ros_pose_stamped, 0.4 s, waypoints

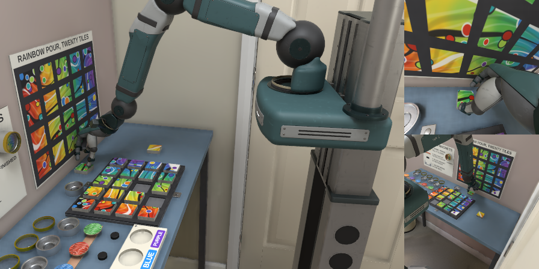R 683 -73 39, 22 31 -93, 80 -59 0, 31, tips 15 15 124, 15 78 125, 7 44 74. Base. Camera 227 899 593, 7 -91 -41, -100 -9 2
pose: {position: {x: 0.6831, y: -0.0726, z: 0.0393}, orientation: {x: -0.876, y: -0.442, z: -0.172, w: 0.089}}
gripper: {position: 0.0310}
thumb: {thumb_x: 0.0150, thumb_y: 0.0149, thumb_z: 0.1244}
index: {index_x: 0.0147, index_y: 0.0779, index_z: 0.1250}
middle: {middle_x: 0.0066, middle_y: 0.0439, middle_z: 0.0740}
base: {forward: 0.0000, left: 0.0000, turn_left: 0.000}

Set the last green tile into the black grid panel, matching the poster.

pose: {position: {x: 0.6817, y: -0.0734, z: 0.0175}, orientation: {x: -0.875, y: -0.443, z: -0.172, w: 0.089}}
gripper: {position: 0.0368}
thumb: {thumb_x: 0.0150, thumb_y: 0.0109, thumb_z: 0.1244}
index: {index_x: 0.0147, index_y: 0.0829, index_z: 0.1250}
middle: {middle_x: 0.0066, middle_y: 0.0440, middle_z: 0.0740}
base: {forward: 0.0002, left: 0.0000, turn_left: 0.000}
